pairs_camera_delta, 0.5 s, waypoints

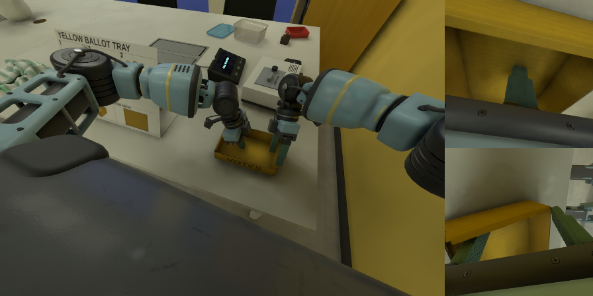R 179 23 495, -12 91 40, -11 39 -91, 90. L 74 -11 556, 31 58 75, 32 -81 49, 0. Camera 1230, 0 -53 -85

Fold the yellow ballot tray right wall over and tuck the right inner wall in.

R: position x=+13 y=-2 z=-7 rotation rx=-0.3 ry=+0.4 rz=+0.0 grip=-1 | L: position x=-9 y=+9 z=+16 rotation rx=-0.5 ry=-1.1 rz=+0.7
